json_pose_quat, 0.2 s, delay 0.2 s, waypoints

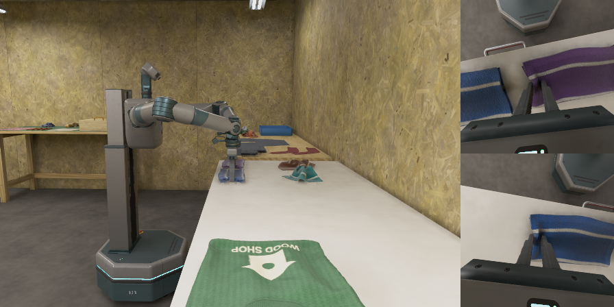R 580 -437 817, 0 9 -100, 1 100 9, 20. L 586 -117 817, 0 9 -100, 8 99 9, 23. Base. Camera 586 -2059 1206, -1 99 -16, 100 1 0
{"right": {"position": [0.580, -0.437, 0.817], "rotation": [0.001, 0.005, 0.999, 0.045], "gripper": 0.020}, "left": {"position": [0.586, -0.117, 0.817], "rotation": [0.000, 0.039, 0.998, 0.045], "gripper": 0.023}, "base": [0.000, 0.000, 0.000]}

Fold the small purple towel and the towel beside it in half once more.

{"right": {"position": [0.581, -0.429, 0.815], "rotation": [0.000, 0.004, 0.999, 0.045], "gripper": 0.010}, "left": {"position": [0.587, -0.109, 0.815], "rotation": [0.000, 0.039, 0.998, 0.046], "gripper": 0.013}}
